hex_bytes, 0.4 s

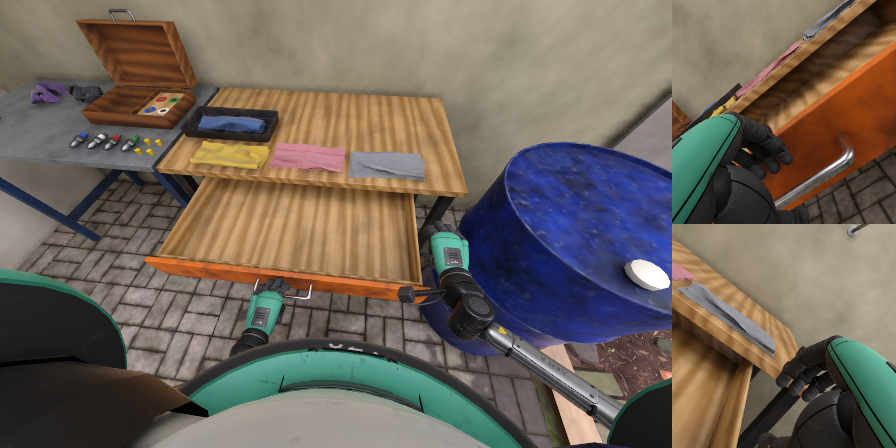R 231 505 278, 7 83 56, 9 -56 82, 45, tips 15 17 124, 21 77 125, 4 77 125, -12 78 122, -28 80 109. L -147 623 177, 7 87 49, -12 49 -86, 40, tips 15 -19 125, 21 -75 125, 4 -74 125, -13 -75 122, -27 -77 109. Base. Head 7 53. Camera 1364, -1 83 56, 100 1 0

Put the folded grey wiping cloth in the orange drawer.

7EA8998678697F98025797FE7938008008688007FF86A80180186F8007FF8697FA88D66158879C8077E566D7FE84F7FF8017B48017FF7AD8018027AC8007FF7B1801800800800800800
